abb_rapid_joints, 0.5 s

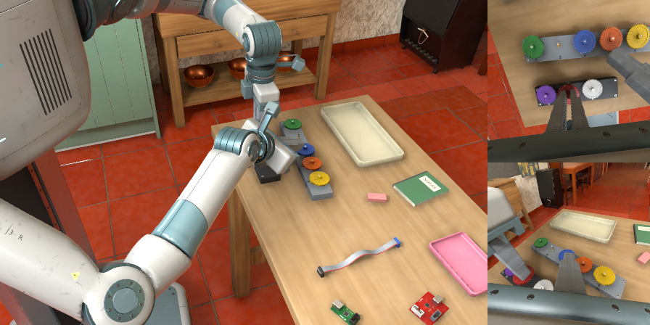R joints 44 -12 -82 89 -149 46 28, 403 435 80, 12 84 -52, 94 -27 -22, 0. L joints -30 66 17 140 -115 97 85, 294 451 58, -1 1 -100, 72 -70 -1, 9. Torso joints 719. Camera 712 -318 739, -39 64 -66, 86 51 -1
T_ROB_R: MoveAbsJ [43.6,-12.0,-81.5,89.3,-148.7,46.4,28.2], vmax, fine, tool0;
T_ROB_R: g_MoveTo 0.0;
T_ROB_L: MoveAbsJ [-29.6,65.7,16.6,140.2,-115.3,97.4,84.7], vmax, fine, tool0;
T_ROB_L: g_MoveTo 9.0;
Set_torso [719.0];

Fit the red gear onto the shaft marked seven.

T_ROB_R: g_MoveTo 0.4;
T_ROB_L: MoveAbsJ [-29.4,65.4,15.5,139.8,-116.2,96.9,84.4], vmax, fine, tool0;
T_ROB_L: g_MoveTo 0.5;
